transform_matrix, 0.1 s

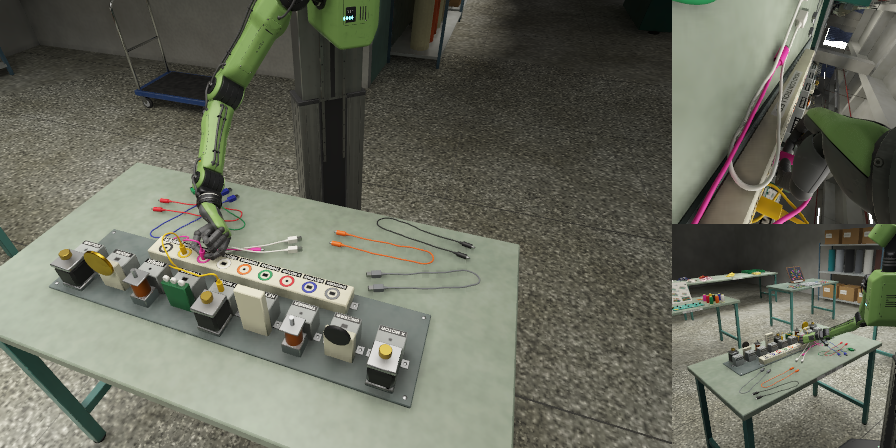R 480 -565 56, 61 -71 -36, 76 65 -1, 1, tips 16 35 106, 18 57 108, 7 45 63, -10 43 56. Base. Camera 1281 -505 796, -70 27 -66, 36 93 -1
matrix: -0.243 0.756 0.608 0.480 0.272 0.654 -0.706 -0.565 -0.931 -0.006 -0.364 0.056; gripper: 0.001; thumb: 0.016 0.035 0.106; index: 0.018 0.057 0.108; middle: 0.007 0.045 0.063; ring: -0.010 0.043 0.056
base: 0.000 0.000 0.000

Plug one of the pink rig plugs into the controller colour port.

matrix: -0.253 0.762 0.596 0.475 0.280 0.647 -0.709 -0.565 -0.926 -0.013 -0.377 0.050; gripper: 0.000; thumb: 0.021 0.056 0.093; index: 0.023 0.036 0.093
base: 0.000 0.000 -0.001
